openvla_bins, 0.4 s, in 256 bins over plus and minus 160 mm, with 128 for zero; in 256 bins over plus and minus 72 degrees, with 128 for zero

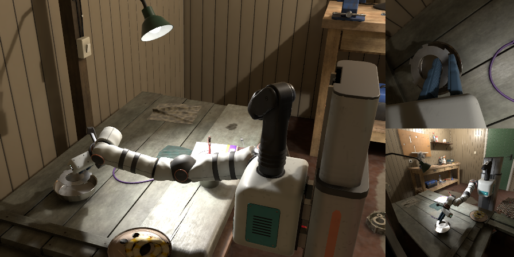R -378 136 1471, -53 49 69, 61 -34 71, 20. Camera 851, 0 -90 -45

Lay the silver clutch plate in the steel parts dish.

128 137 132 128 128 128 0
